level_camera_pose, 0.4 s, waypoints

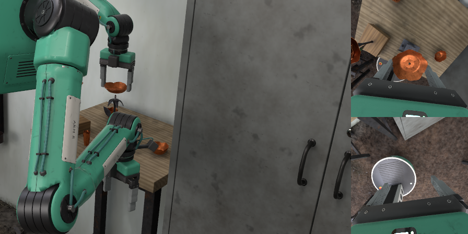R -79 766 1268, 0 100 0, 63 0 -77, 110. L -143 605 1726, 1 100 1, 96 -1 -28, 83. Camera 819, 4 38 93, 99 -10 0
R480691567500600500563500423110 L464651681501600501596499472083

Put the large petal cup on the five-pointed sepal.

L464654681501600500596499472073
